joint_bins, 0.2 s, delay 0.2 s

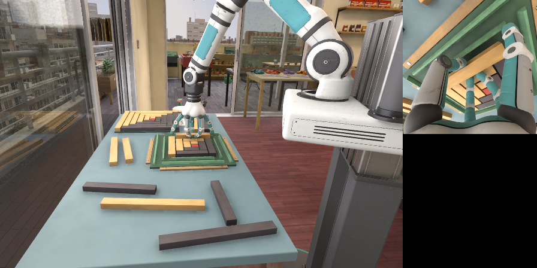R joints 15 39 113 0 28 -130, 521 -126 40, 0 0 -100, -42 91 0, 27, tips 0 -25 147, 89 -29 145, 12 16 146, -11 16 146, -89 -29 145. Torso joints 733. Base. Camera 193 819 424, 27 -89 -36, -95 -30 3

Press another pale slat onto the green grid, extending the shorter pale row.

132 129 124 128 132 124 90 128 125 128 134 126 124 130 131 128 125 132 128 120 125 123 128 128 128 128
